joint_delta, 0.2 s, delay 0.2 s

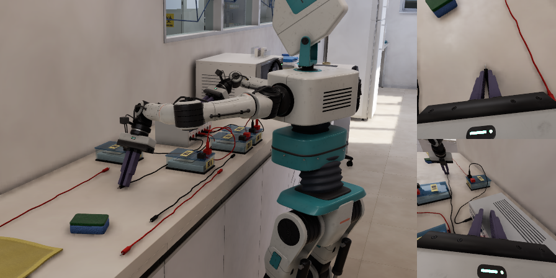R joints 75 18 -67 65 -70 54 -48, 610 91 1056, 14 85 -50, 99 -16 0, 20. L joints 106 89 -114 102 63 -97 121, 330 625 936, -15 48 -87, 96 29 0, 10. Torso joints 384. Base. Camera -1060 1480 1538, 72 -64 -27, -66 -75 1

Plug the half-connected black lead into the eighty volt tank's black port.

R500501500502500500501500 L517514523501525486476490 B500500500
